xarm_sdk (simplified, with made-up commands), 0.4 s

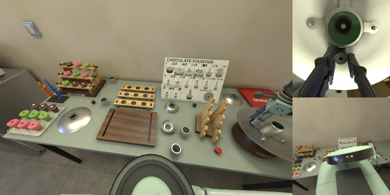R 562 -501 128, 0 0 -100, -77 63 0, 23. Base. Camera 236 10 550, 70 9 -71, 12 -99 0
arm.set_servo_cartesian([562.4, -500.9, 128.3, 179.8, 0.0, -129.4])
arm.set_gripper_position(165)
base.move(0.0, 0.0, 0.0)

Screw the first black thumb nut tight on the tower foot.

arm.set_servo_cartesian([563.4, -500.7, 128.3, 179.8, -0.1, -153.7])
arm.set_gripper_position(271)
base.move(-0.1, -0.2, 0.0)
